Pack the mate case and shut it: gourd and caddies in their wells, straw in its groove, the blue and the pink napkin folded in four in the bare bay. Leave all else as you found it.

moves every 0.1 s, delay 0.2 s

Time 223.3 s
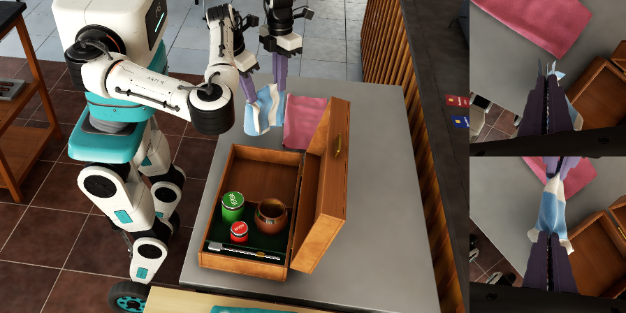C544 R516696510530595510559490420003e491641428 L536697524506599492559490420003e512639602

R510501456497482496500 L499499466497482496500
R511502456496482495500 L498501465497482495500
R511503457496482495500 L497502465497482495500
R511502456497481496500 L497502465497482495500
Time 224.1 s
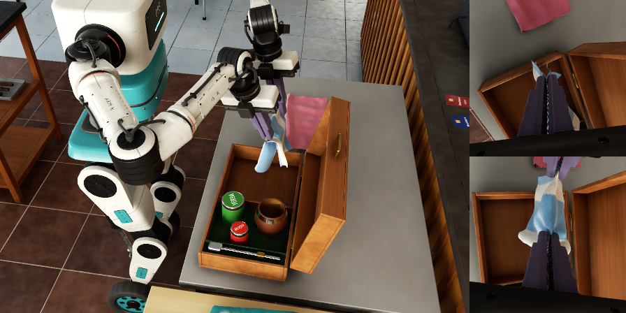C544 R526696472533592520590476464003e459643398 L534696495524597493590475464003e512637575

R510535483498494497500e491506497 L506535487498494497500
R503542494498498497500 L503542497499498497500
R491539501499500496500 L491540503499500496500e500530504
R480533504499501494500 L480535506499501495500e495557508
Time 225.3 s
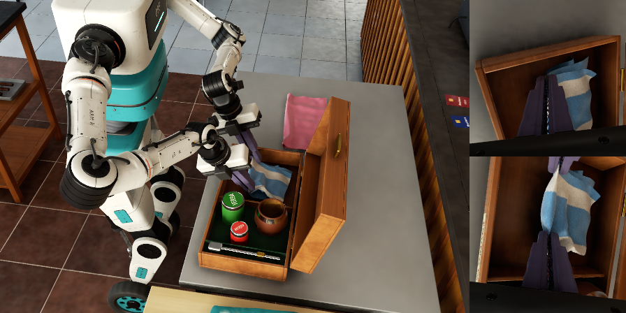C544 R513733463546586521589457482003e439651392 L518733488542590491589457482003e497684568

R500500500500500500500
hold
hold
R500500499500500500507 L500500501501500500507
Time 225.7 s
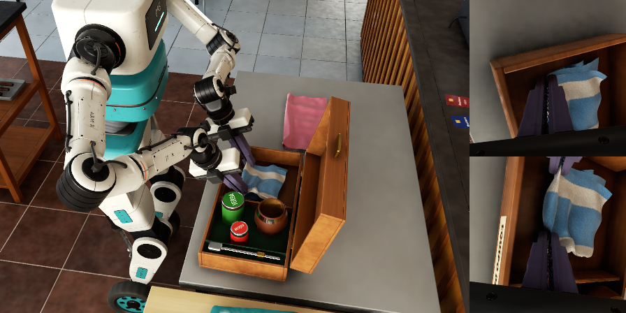C544 R510737464547586521588456482003e438653392 L515737489542590491588457482003e494688569

R501500499500501500517 L500499501501500500517
R500499499 L500499500
R500497500500500500500 L500498500
R498492499500499500500 L498492502
R495486498500499500507 L496485504500500500507
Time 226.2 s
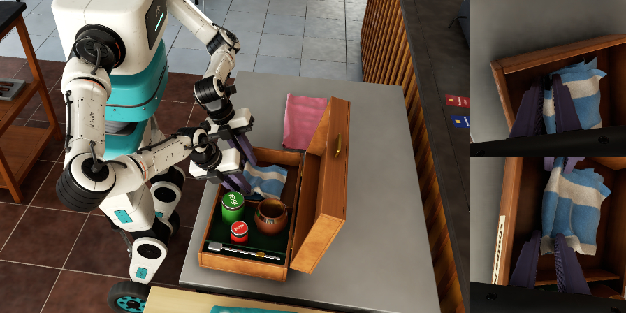C544 R510737464547586521588457482020e438653392 L515736489542590492588457482020e494688568

R494478496500500503500 L496478506500500503500
R493473494501500507513 L496472508501500507513
R494467492502500510500 L498467510503500510500
R494463491503500513510 L498463510503500513510e512480495
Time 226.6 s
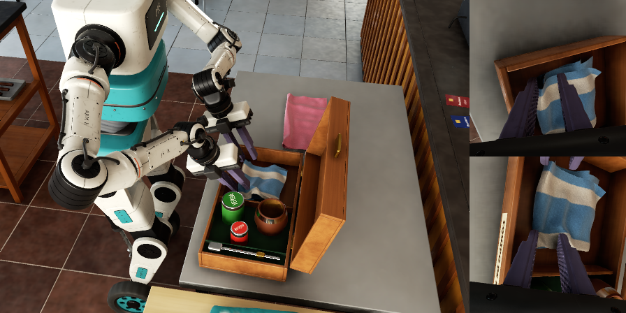C544 R508730463545587521589458482027e434649391 L514730491541591492589458482027e495687569

R495464492503500513500 L499464510503500513500e517472498
R496470493503500511500 L499470508503500510500e515474499
R497483496 L500483505502500506500
R499495499500500502500
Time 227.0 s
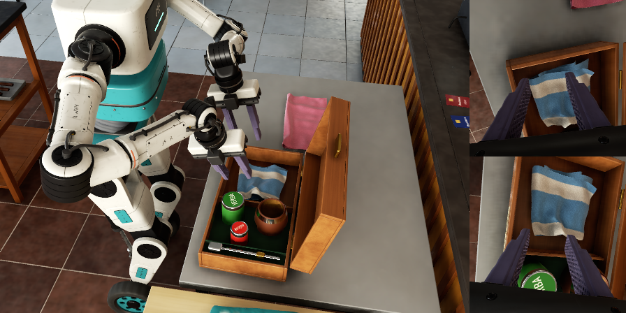C544 R506715459530592524595474481050e432644391 L513715495524597495595475481050e501678568

L500500500
hold
hold
hold
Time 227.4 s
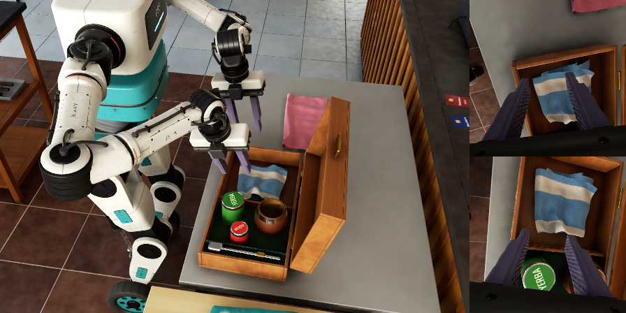C544 R505711458525594525596480481050e433643391 L513710496519598496596481480050e503675568

R507511502498500503488 L508501510500506501506e509491516
R515523505495501505471 L516501521501513503512e514486529
R521531507493501507500 L521501527502517504500e515481535
R522533507493501507466 L520501527502517505519e514478535
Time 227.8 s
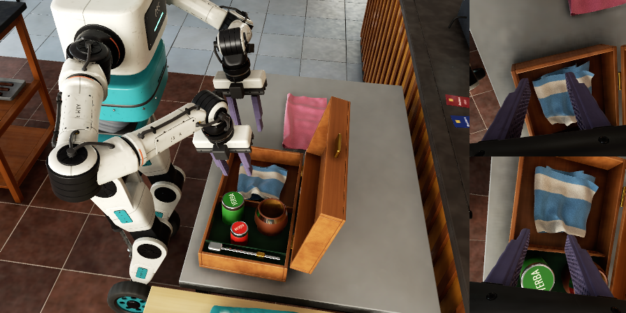C544 R507714458522595523597482481050e436644391 L515711499518598496595481474050e504673570

R517531505494501506500 L520501527502517504500e511479533
R511526503496501503500 L520501527502517504507e508480530
R507521501 L519501526502517504500e504486527
R503519500 L519501525502517504506e501493522
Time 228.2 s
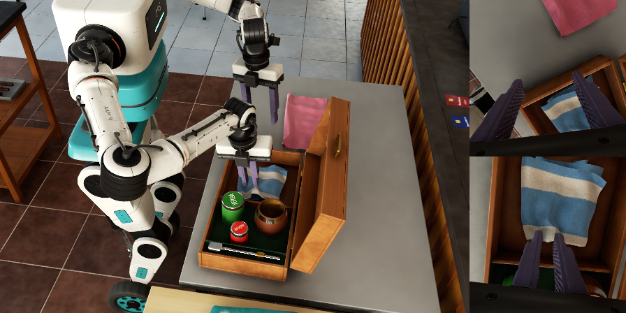C544 R515728461513598514598490481016e455651397 L524711511511599495586488450076e510665585

R502519499500500500500 L519503524502517504500e500496517
R503517499 L518504523502517504507e500496514
R505510499 L517506522502517504500
R507501498 L516507520502518504504
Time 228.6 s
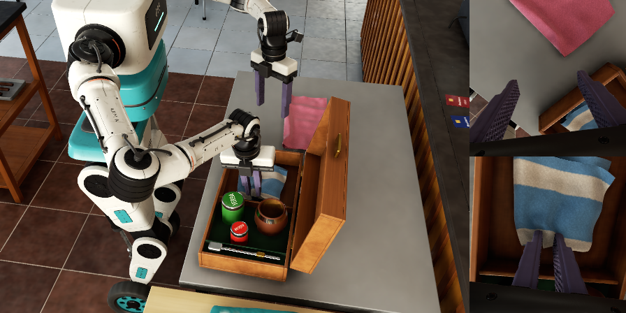C544 R517736461512598513598490481016e458654399 L532712522503600496570495429089e511660595

R504485500 L516508519502518502500
R500468503 L516510518501517500503
R497456506 L515511518500517499500
R495454509500501500504e501484498 L514513516500518499503
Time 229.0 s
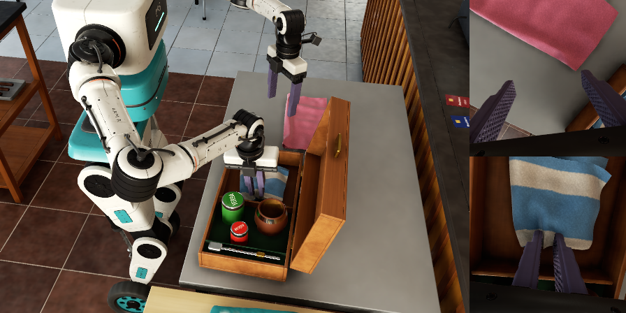C544 R519733461513598513598490481016e459654400 L539716531497600499549500413096e510659599

R494464514501506501500e506485501 L514514514500518499500
R495477518502511501510e509493504 L513516512500518499504
R496487521503514501500e511499506 L513517511500518499500
R496492522503516501506e512499506 L512517511501517499503
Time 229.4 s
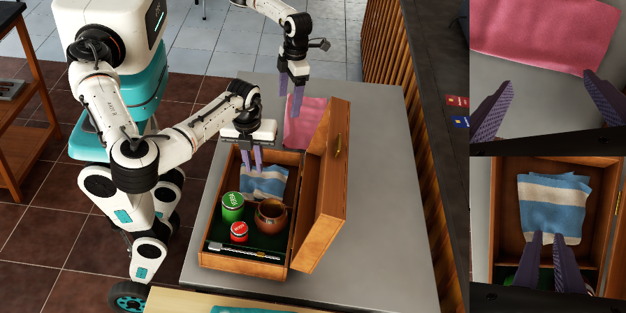C544 R517716466514598513596490474024e459648399 L545721538498600499524500403103e510660603

R496496523503517501500 L512517510500517499500
R496497525504518501506 L512517510500518499503
R496497526504518501500 L511517509500518499500
R495497525503517501506 L509518507500516499500
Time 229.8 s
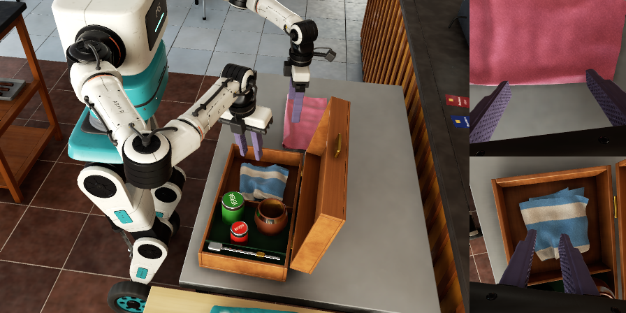C544 R515713476516598514587493451038e464647402 L550729542499600500497500400109e509661605

R495497525503517501500 L506521506500511499500
R496497525504517500506 L504523503
R496498525504517500500 L502521501
R496498523503516501500 L499517500
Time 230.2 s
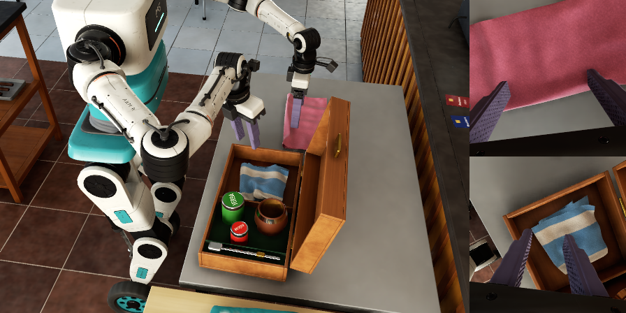C544 R513712487518597514571497430050e472649407 L554738546500600500477500403109e508664605

R497498515502510501500 L494509501
L489503503
L485503504
L485503504
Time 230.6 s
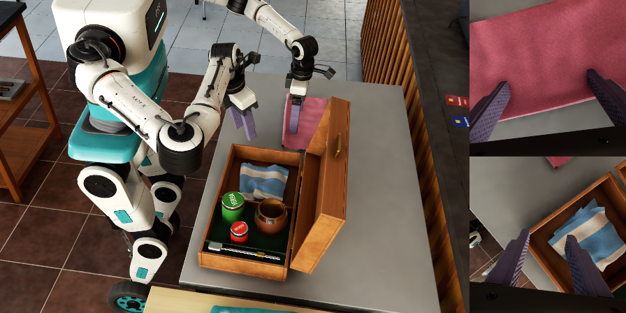C544 R511711495520597514557500418050e478650413 L553743546500600500477500403109e507666605

L490503503
hold
hold
hold
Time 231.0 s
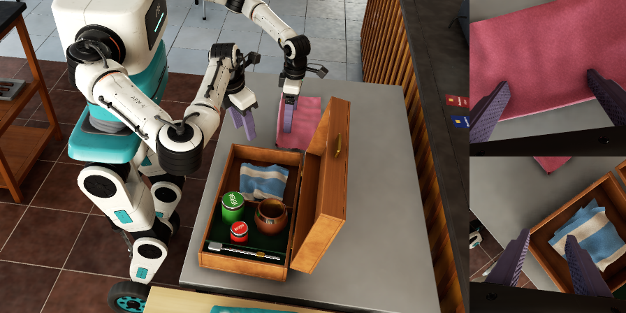C544 R511711495520597514557500418050e478650413 L548743547501600500477500403109e506667609

R498501508500508499500 L487503502
R495502516500515499500 L476503503
R493502519501517499500 L471503503
R494502518501517498500 L470503503
R494503516500515498500 L469503503
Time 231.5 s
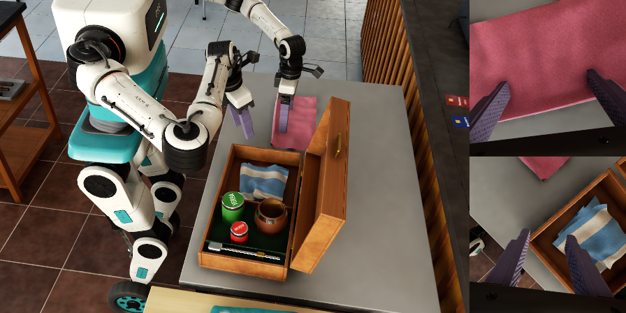C544 R510711498523597512547500412050e482651416 L544743547501600500477500403109e505668611

R495503515500513499500 L470503503
R495503514501510500500 L471503503
R496503512501508499500 L473501503500500501496
R497503511500506499500 L485488502
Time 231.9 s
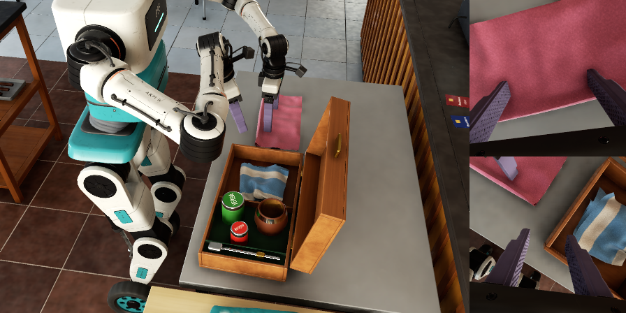C544 R507712505527596507526499403050e488654426 L532743548501600500477500403109e502669617

R497503511500505499500 L501473500500499501490
R498503510500506499500 L520466496500497501471
R498504513500507500500 L533469493501495501460
R500508526500509500500e513505533 L536473492501495500477
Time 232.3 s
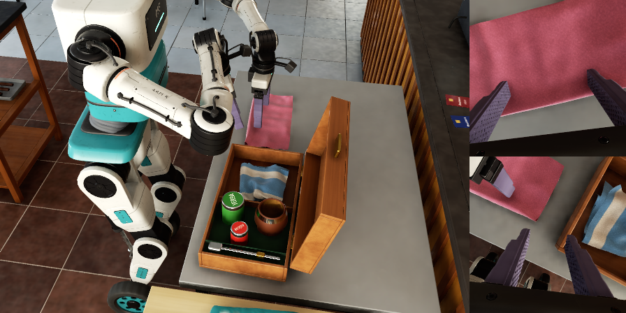C544 R506713510529596504515500401050e492656433 L526737548501600500477500403105e502667620

R502512540500512500500e516507549 L531478494500496500500
R506513546500513500500 L518488497
R510512546500512500506 L506496500
R518511544501509499500
